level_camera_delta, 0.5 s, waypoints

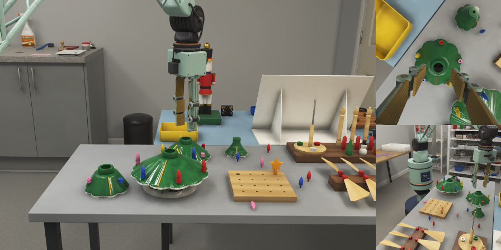R -2 382 1249, 0 100 -1, 53 -1 -85, 64. Base. Camera 513, 0 30 95, 100 -1 0

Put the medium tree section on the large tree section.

R501551501501500500500 B500500500
